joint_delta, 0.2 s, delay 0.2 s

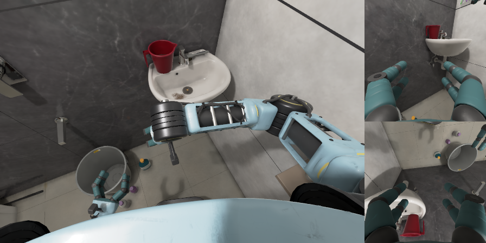R joints 58 18 -79 125 42 -104 -6, 351 21 1040, 35 9 -93, -19 98 2, 72, tips 19 -44 131, 19 44 131, -19 44 131, -19 -44 131. L joints -39 45 -38 94 50 62 64, 274 237 876, 97 -25 0, -25 -97 -1, 70, tips 19 43 131, 19 -43 132, -19 -43 132, -19 43 132. Torso joints 820. Base. Camera 119 -6 1504, 51 -6 -86, -12 -99 0

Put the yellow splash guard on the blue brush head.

R504496489497494499493501t500500500i500500500m500500500r500500500 L504494502507503489494501t500500500i500500500m500500500r500500500 B500500500
